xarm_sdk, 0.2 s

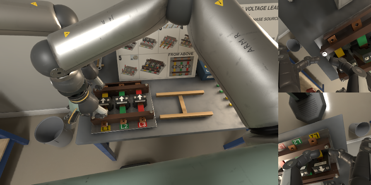R 375 135 90, -1 1 -100, 27 96 0, 20, tips 0 -20 129, 23 99 133, 0 17 131, -23 103 129. L 523 134 90, -1 0 -100, -63 -78 1, 20, tips 0 20 129, 23 -100 131, 0 -18 131, -23 -103 129. Base. Head -9 56. Camera 126 -10 591, 55 -9 -83, -16 -99 0
right.set_servo_cartesian([374.6, 134.8, 90.2, 179.7, -0.4, 164.3])
right.set_gripper_position(133)
right.move_thumb(0.0, -19.9, 129.1)
right.move_index(23.0, 98.8, 132.5)
right.move_middle(0.0, 17.5, 130.6)
right.move_ring(-23.0, 102.5, 129.0)
left.set_servo_cartesian([522.7, 133.8, 89.6, 179.5, 0.3, -38.7])
left.set_gripper_position(133)
left.move_thumb(0.0, 19.7, 129.1)
left.move_index(23.0, -100.2, 131.4)
left.move_middle(0.0, -17.8, 130.6)
left.move_ring(-23.0, -102.5, 129.0)
base.move(0.0, 0.0, 0.0)
head.move(-8.9, 55.9)

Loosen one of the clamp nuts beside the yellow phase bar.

right.set_servo_cartesian([376.5, 138.6, 80.0, 179.8, -0.4, 164.1])
right.move_thumb(0.0, -20.0, 129.2)
right.move_index(23.0, 103.2, 128.3)
right.move_middle(0.0, 17.8, 130.8)
right.move_ring(-23.0, 103.0, 128.5)
left.set_servo_cartesian([523.0, 133.7, 78.8, 179.5, 0.3, -38.7])
left.set_gripper_position(134)
left.move_thumb(0.0, 19.2, 128.8)
left.move_index(23.0, -103.0, 128.6)
left.move_middle(0.0, -18.1, 130.7)
left.move_ring(-23.0, -103.0, 128.5)
head.move(-8.8, 55.9)
